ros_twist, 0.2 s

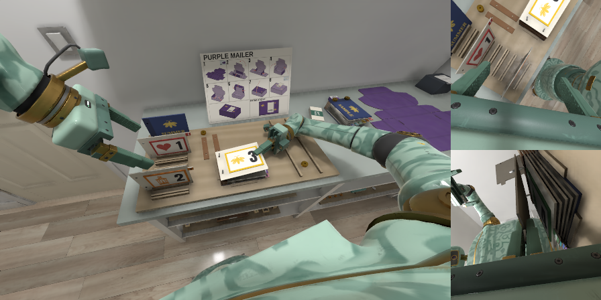R 417 -250 82, -26 96 -11, -4 -12 -99, 4. L 416 68 266, 8 -46 -88, -99 -17 0, 110. Base. Head -21 51. Camera 154 -27 505, 58 -22 -78, -36 -93 0

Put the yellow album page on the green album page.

right_twist: {linear: {x: 0.003, y: 0.000, z: -0.033}, angular: {x: 0.00, y: 0.00, z: 0.00}}
right_gripper: {position: 0.000}
left_twist: {linear: {x: 0.000, y: 0.000, z: 0.000}, angular: {x: 0.00, y: 0.00, z: 0.00}}
left_gripper: {position: 0.110}
cmd_vel: {linear: {x: 0.000, y: 0.000}, angular: {z: 0.00}}
head: {pan: 0.00, tilt: 0.00}
